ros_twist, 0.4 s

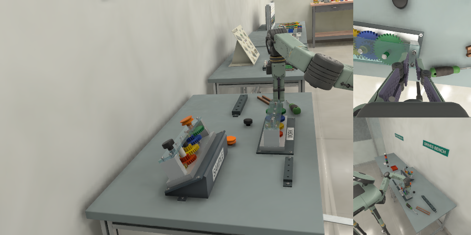R 564 -151 113, 0 0 -100, -15 -99 0, 14. Base. Camera 915 1337 568, 5 -95 -32, -99 -2 -11

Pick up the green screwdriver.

twist: {linear: {x: -0.008, y: -0.011, z: 0.048}, angular: {x: 0.00, y: 0.00, z: 0.27}}
gripper: {position: 0.048}
cmd_vel: {linear: {x: 0.000, y: 0.000}, angular: {z: 0.000}}
